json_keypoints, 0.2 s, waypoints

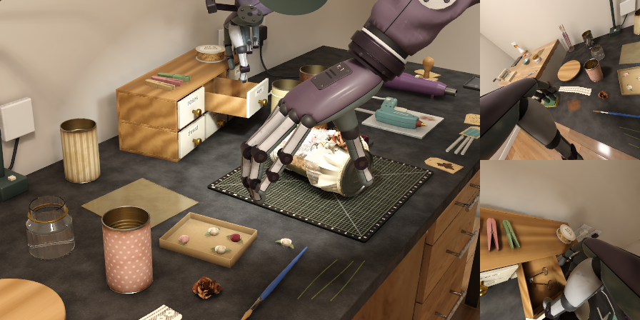R 523 -767 158, -4 -1 -100, 11 -99 1, 46, tips 15 -1 138, 15 85 139, 7 35 80, -8 32 70, -22 32 63. L 558 -79 239, 0 0 -100, -100 0 0, 114, tips 15 24 137, 21 -109 141, 4 -109 141, -13 -110 136, -28 -111 118. Camera 767 573 583, -17 -89 -42, -98 18 2
{"right": {"points": [528.1, -765.1, 277.4, 519.3, -733.9, 157.3, 526.5, -799.5, 157.8], "thumb": [15.1, -1.0, 138.1], "index": [15.3, 85.3, 139.1], "middle": [6.9, 34.8, 80.3], "ring": [-8.5, 32.3, 70.5], "little": [-22.2, 31.9, 62.7]}, "left": {"points": [558.3, -79.2, 359.5, 491.0, -79.0, 239.6, 625.2, -79.1, 239.4], "thumb": [15.0, 24.4, 137.4], "index": [21.1, -109.2, 140.6], "middle": [4.0, -109.3, 140.5], "ring": [-12.6, -110.0, 135.9], "little": [-28.1, -111.1, 118.1]}}

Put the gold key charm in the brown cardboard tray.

{"right": {"points": [529.7, -763.4, 271.2, 518.4, -741.1, 151.1, 523.5, -791.6, 152.0], "thumb": [15.1, 9.7, 123.2], "index": [15.3, 72.8, 123.2], "middle": [6.9, 34.7, 80.4], "ring": [-8.9, 32.2, 70.3], "little": [-22.3, 32.0, 63.1]}, "left": {"points": [557.9, -79.1, 359.4, 490.8, -78.9, 239.4, 625.0, -79.0, 239.3]}}
